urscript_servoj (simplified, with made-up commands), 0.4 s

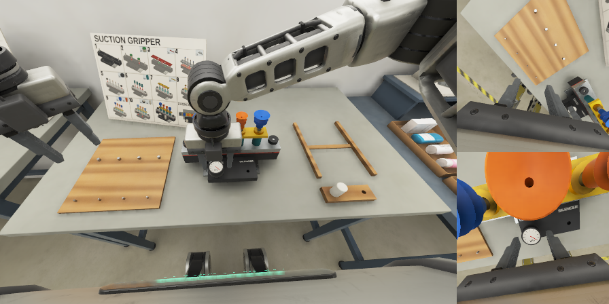R joints 106 11 -107 110 99 -72 96, 337 14 90, 2 0 -100, -1 -100 0, 53. L joints 122 73 -102 129 109 -99 97, 313 272 204, 0 0 -100, 64 -77 0, 51. Torso joints 384. Base. Head -3 52. Camera 115 -4 421, 61 -3 -79, -5 -100 0
right: servoj([1.8437, 0.1969, -1.8650, 1.9198, 1.7278, -1.2629, 1.6679])
right: rq_move(132)
left: servoj([2.1319, 1.2717, -1.7754, 2.2585, 1.9101, -1.7196, 1.6909])
left: rq_move(137)
set_torso([0.384])
set_base([0.000, 0.000, 0.0000])
set_head([-0.0533, 0.9088])

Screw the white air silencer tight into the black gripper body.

right: servoj([1.9113, 0.4548, -1.8885, 2.1493, 1.7270, -1.2739, 1.6313])
right: rq_move(142)
set_base([0.000, 0.000, -0.0001])
set_head([-0.0527, 0.9077])
